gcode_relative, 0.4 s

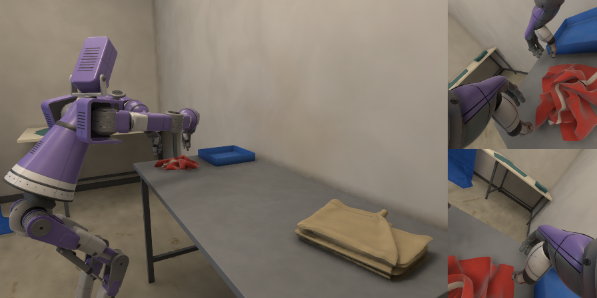R 669 35 886, 0 0 -100, 44 90 0, 45, tips 15 17 124, 21 77 125, 4 77 125, -12 77 122. L 474 58 886, 0 0 -100, -77 -64 0, 45, tips 15 -17 124, 21 -77 125, 4 -77 125, -12 -77 122. Base. Camera -459 -1336 1273, 71 67 -22, 68 -73 -1

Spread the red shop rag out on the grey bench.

T1 G91 G1 X-0.2 Y0.2 Z-17.7 A0.0 B0.0 C0.0 S45.1
T2 G91 G1 X1.2 Y-0.7 Z-18.7 A0.0 B0.0 C0.0 S45.1
